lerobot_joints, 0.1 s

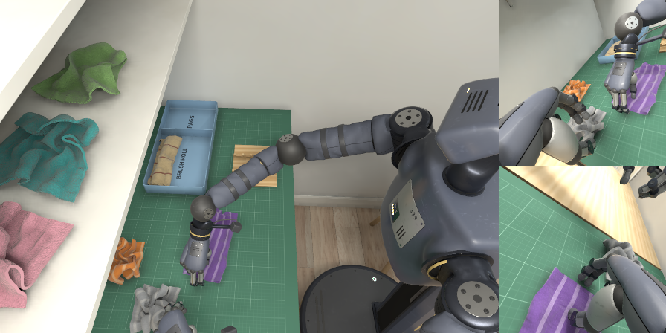R joints 65 10 -77 52 91 -54 -47, 622 19 795, 0 -2 -100, 22 98 -2, 46, tips 15 19 124, 24 81 125, 6 79 125, -10 40 64, -21 39 57. L joints 76 51 -85 77 124 -42 -37, 628 202 929, -1 -35 -94, -69 68 -25, 29, tips 15 -25 124, 23 -69 125, 7 -69 125, -10 -40 66, -22 -39 59. Torso joints 678. Base. Camera 463 447 1840, 3 -63 -78, -100 -4 0
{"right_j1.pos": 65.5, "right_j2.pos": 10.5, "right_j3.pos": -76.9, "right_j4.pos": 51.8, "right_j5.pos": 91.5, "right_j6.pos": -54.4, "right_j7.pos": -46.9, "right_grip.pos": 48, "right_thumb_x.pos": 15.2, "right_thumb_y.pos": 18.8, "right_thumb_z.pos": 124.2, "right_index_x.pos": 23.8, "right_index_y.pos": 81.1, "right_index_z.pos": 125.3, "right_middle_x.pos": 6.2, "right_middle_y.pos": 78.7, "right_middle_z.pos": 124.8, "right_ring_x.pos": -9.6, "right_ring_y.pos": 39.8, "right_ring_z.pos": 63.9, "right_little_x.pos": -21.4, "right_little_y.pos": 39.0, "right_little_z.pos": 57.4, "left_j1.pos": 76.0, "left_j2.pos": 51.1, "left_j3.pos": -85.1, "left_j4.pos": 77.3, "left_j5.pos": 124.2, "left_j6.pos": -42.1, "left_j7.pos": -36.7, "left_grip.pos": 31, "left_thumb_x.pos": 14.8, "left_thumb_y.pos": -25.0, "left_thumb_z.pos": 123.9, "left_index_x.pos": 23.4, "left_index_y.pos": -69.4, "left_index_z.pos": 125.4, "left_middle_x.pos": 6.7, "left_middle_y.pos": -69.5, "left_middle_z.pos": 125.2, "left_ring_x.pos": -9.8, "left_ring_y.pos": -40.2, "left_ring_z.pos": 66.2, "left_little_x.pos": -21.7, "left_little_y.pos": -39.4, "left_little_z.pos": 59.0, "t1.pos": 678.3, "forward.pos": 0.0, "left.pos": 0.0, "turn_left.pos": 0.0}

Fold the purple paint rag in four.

{"right_j1.pos": 65.4, "right_j2.pos": 10.8, "right_j3.pos": -76.9, "right_j4.pos": 52.1, "right_j5.pos": 91.4, "right_j6.pos": -54.5, "right_j7.pos": -46.9, "right_grip.pos": 37, "right_thumb_x.pos": 15.2, "right_thumb_y.pos": 26.8, "right_thumb_z.pos": 123.2, "right_index_x.pos": 22.8, "right_index_y.pos": 73.1, "right_index_z.pos": 125.3, "right_middle_x.pos": 6.2, "right_middle_y.pos": 73.7, "right_middle_z.pos": 124.8, "right_ring_x.pos": -9.6, "right_ring_y.pos": 39.8, "right_ring_z.pos": 60.9, "right_little_x.pos": -20.3, "right_little_y.pos": 40.0, "right_little_z.pos": 54.4, "left_j1.pos": 76.0, "left_j2.pos": 51.1, "left_j3.pos": -85.1, "left_j4.pos": 77.2, "left_j5.pos": 124.2, "left_j6.pos": -42.1, "left_j7.pos": -36.7, "left_grip.pos": 31, "left_thumb_x.pos": 14.9, "left_thumb_y.pos": -24.8, "left_thumb_z.pos": 123.9, "left_index_x.pos": 23.4, "left_index_y.pos": -69.4, "left_index_z.pos": 125.3, "left_middle_x.pos": 6.6, "left_middle_y.pos": -69.6, "left_middle_z.pos": 125.2, "left_ring_x.pos": -9.8, "left_ring_y.pos": -40.1, "left_ring_z.pos": 66.5, "left_little_x.pos": -21.3, "left_little_y.pos": -39.6, "left_little_z.pos": 58.7, "t1.pos": 678.2, "forward.pos": 0.2, "left.pos": 0.0, "turn_left.pos": 0.0}
